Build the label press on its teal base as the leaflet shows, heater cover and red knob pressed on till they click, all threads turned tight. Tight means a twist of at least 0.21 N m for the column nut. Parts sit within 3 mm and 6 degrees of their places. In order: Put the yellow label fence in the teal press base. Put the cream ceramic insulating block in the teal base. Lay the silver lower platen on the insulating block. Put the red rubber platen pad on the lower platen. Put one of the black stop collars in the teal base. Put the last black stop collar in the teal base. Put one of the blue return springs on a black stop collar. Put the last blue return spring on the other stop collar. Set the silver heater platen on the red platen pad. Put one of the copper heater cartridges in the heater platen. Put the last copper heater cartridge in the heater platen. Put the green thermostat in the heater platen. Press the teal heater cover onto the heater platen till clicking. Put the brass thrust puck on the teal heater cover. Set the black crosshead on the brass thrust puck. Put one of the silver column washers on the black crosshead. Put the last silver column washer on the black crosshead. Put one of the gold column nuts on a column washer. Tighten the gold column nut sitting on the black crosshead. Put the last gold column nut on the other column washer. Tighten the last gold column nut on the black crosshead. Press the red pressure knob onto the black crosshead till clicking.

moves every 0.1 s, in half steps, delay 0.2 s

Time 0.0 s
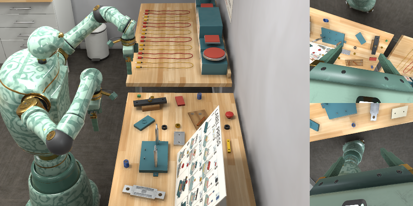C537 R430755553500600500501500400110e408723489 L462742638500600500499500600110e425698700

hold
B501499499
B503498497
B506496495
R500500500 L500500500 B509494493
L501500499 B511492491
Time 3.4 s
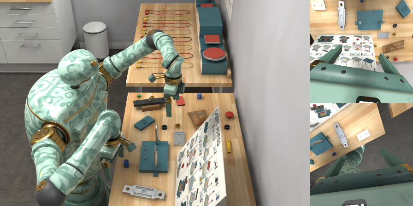C537 R453755487500600500469500405110e413723432 L510742556500600500531500595110e494698627

R500482494 L509510511
R501468484 L521522524
R505472461 L538542542
R510486441 L548556557
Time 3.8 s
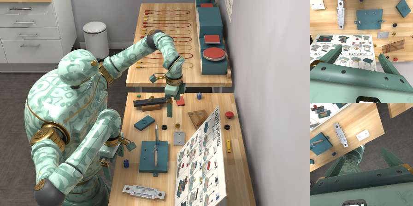C537 R454752485500600500470500405110e412722432 L512743558500600500531500595110e495699628

R507504450e461496492 L555566571
R503518470 L557568580
R499514489 L557566586
L557562589499500499500
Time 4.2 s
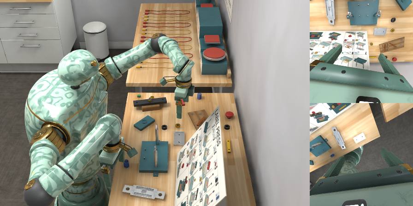C537 R455751475499600500469500405110e405720431 L523757571499600500530500595110e498708638

L560562586497498492500
L564562584496494483500
L571562577496492480500
L582564568493490478500
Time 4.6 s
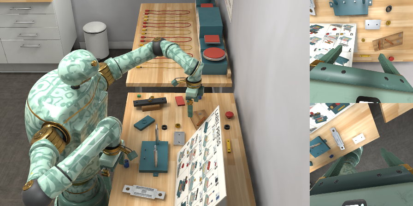C537 R455752475500600500470500405110e404721430 L537771591503600498529501596110e497721652

L589570545493490475500
L593576522496490475500
L596580495496490475500
L593582474494490473500
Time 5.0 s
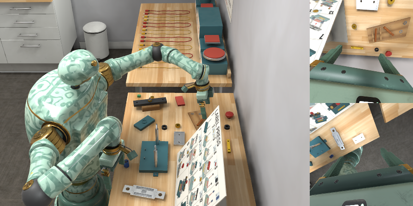C537 R455752475500600500470500405110e404721430 L555787603519598495522501598110e495733660

L587584460494490473500
L577582453496490475500
L564580455496490475500
L549574460497492476500
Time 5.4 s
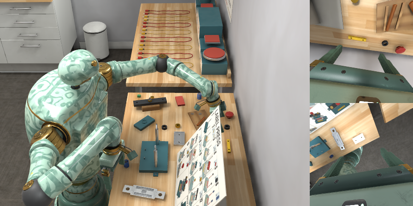C537 R455752475500600500470500405110e404721430 L575806598535593494515501599110e500744651

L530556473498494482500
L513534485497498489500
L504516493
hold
